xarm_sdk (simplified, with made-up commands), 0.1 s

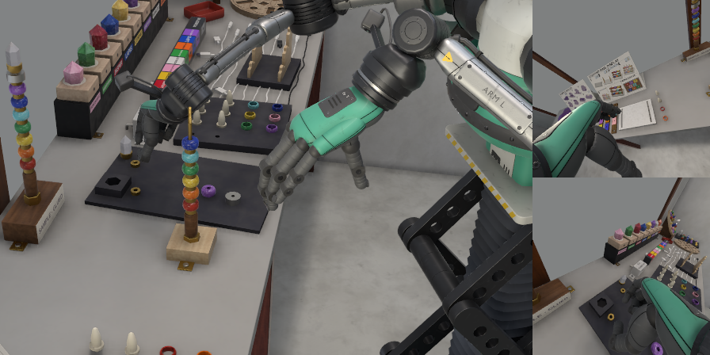R 594 -286 915, 35 -1 -94, -4 -100 -1, 20, tips 17 22 106, 17 71 108, 6 43 74, -10 40 66, -22 40 59. L 432 250 1174, 0 0 -100, -100 0 0, 96, tips 15 12 123, 21 -106 124, 4 -106 125, -13 -107 122, -28 -104 102. Base. Camera 712 1075 1751, -21 -81 -55, -97 23 4
right.set_servo_cartesian([594.1, -285.8, 914.6, -179.5, -20.3, -2.3])
right.set_gripper_position(180)
right.move_thumb(16.6, 21.9, 105.9)
right.move_index(17.1, 71.2, 107.8)
right.move_middle(6.4, 43.3, 74.4)
right.move_ring(-10.0, 40.4, 65.6)
right.move_little(-21.7, 39.6, 59.0)
left.set_servo_cartesian([432.1, 250.0, 1174.2, 179.9, 0.0, -90.0])
left.set_gripper_position(850)
left.move_thumb(15.1, 12.0, 123.1)
left.move_index(21.1, -105.7, 124.2)
left.move_middle(4.0, -106.3, 125.3)
left.move_ring(-12.5, -106.8, 121.6)
left.move_little(-28.1, -104.4, 102.2)
base.move(0.0, 0.0, 0.0)

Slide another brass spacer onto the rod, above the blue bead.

right.set_servo_cartesian([600.6, -296.4, 898.1, -179.9, -20.6, -10.2])
right.set_gripper_position(179)
right.move_thumb(17.0, 22.1, 106.4)
right.move_index(16.3, 72.0, 107.6)
right.move_middle(6.4, 43.3, 74.2)
right.move_ring(-10.1, 40.4, 65.5)
right.move_little(-21.4, 39.5, 58.8)
